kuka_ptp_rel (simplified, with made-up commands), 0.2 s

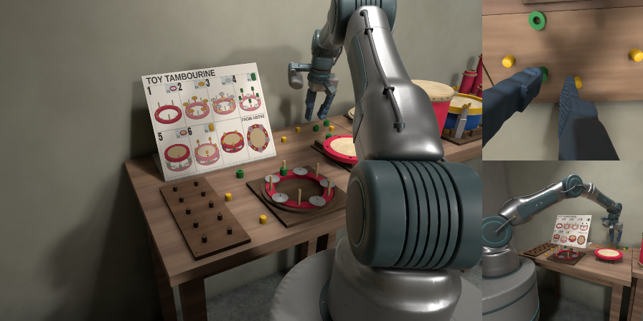R joints 20 58 55 6 56 -13, 768 -242 65, 20 2 -98, 16 99 5, 27. Torso joints 45. Camera -230 273 491, 85 -23 -48, -27 -96 -1

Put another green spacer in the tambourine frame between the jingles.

PTP_REL {A1 0.91, A2 3.91, A3 -5.28, A4 1.80, A5 -0.27, A6 -4.51}
